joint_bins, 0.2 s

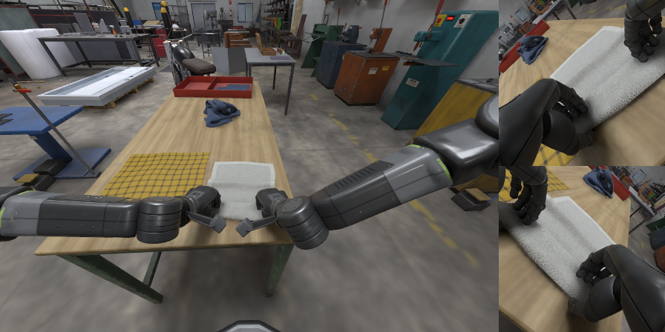R joints 124 25 -128 131 -143 63 -65, 446 -46 819, 14 7 -99, 96 22 15, 33, tips 15 23 124, 21 71 125, 4 71 125, -13 71 121, -27 74 109. L joints 102 48 -106 134 34 -68 88, 456 108 819, 15 -7 -99, -96 23 -16, 29, tips 15 -25 125, 21 -69 126, 4 -69 125, -12 -69 122, -28 -71 110. Torso joints 181. Base. Camera 166 0 1269, 74 -1 -67, -1 -100 0

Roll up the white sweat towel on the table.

128 128 128 128 128 128 128 89 128 129 128 128 128 128 128 128 128 128 128 128 128 128 128 128 128 128 128 128 128 128 77 128 128 128 128 128 128 128 129 129 128 128 128 128 128 128 128 128 128 128
